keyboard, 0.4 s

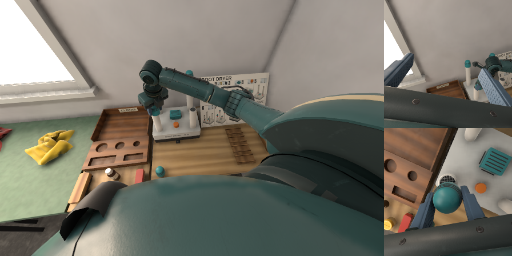R -171 404 442, -20 96 21, 71 0 70, 42. L -329 -1 183, 6 18 98, 92 38 -13, 110. Base. Head -32 50. Camera 1417, 0 77 64, 100 0 0

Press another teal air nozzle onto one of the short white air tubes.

R> f1 s1 x9
